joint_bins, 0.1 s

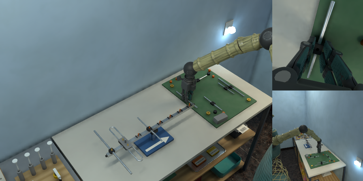R joints 124 34 23 90 -53 -50 37, 812 -362 833, 0 0 -100, -20 -98 0, 21. Torso joints 597. Base. Camera 51 966 2231, 50 -55 -67, -74 -67 0

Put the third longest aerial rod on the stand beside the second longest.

132 128 128 129 129 126 127 1 128 128 128 128
